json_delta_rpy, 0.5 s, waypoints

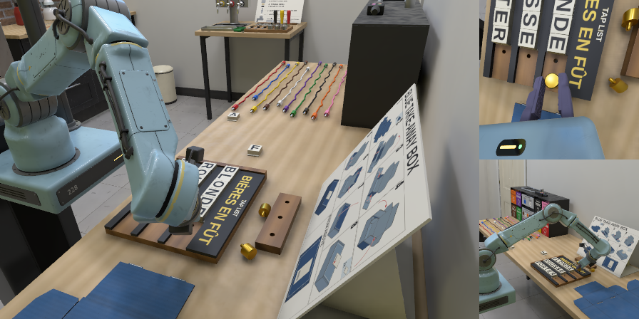R 583 -130 76, -24 61 -76, 93 36 0, 22. Base. Camera 869 -551 473, -35 80 -49, 93 38 -4

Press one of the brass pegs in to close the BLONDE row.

{"arm": {"position": {"x": -13.1, "y": 4.9, "z": -8.6}, "rotation": {"roll": 11.2, "pitch": 4.1, "yaw": -16.3}, "grip": 0.01}, "base": {"forward": 0.0, "left": 0.5, "turn_left": 0.0}}
